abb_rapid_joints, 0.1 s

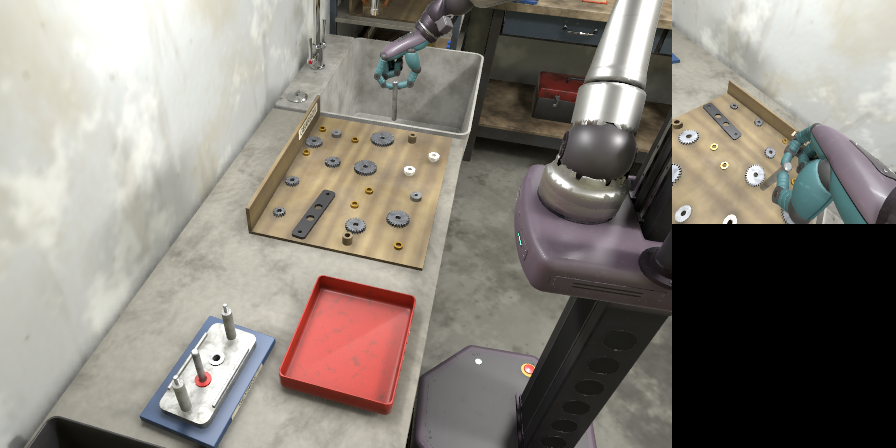R joints 98 43 62 98 -3 41 -48, 433 -302 1097, -1 17 -98, 100 8 1, 2, tips 17 34 106, 20 57 108, 6 45 62, -10 42 56, -22 42 51. Torso joints 773. Base. Camera 357 810 1697, 13 -72 -68, -98 -20 1
MoveAbsJ [97.6,42.9,62.3,98.2,-3.3,40.6,-48.4], vmax, fine, tool0;
g_MoveTo 1.5;
Set_thumb [17.5,34.5,105.8];
Set_index [19.7,56.6,108.5];
Set_middle [6.2,45.4,62.4];
Set_ring [-10.4,42.3,56.0];
Set_little [-21.9,41.8,50.5];
Set_torso [772.9];
Set_base [0.0,0.0,0.0];

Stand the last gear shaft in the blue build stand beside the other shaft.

MoveAbsJ [94.8,38.2,65.1,103.4,-0.9,37.0,-44.6], vmax, fine, tool0;
g_MoveTo 0.0;
Set_thumb [19.5,40.5,102.8];
Set_index [20.7,47.6,102.5];
Set_middle [6.3,44.6,62.9];
Set_ring [-10.6,42.5,55.9];
Set_little [-21.2,40.9,51.0];
Set_base [-0.2,0.0,0.0];
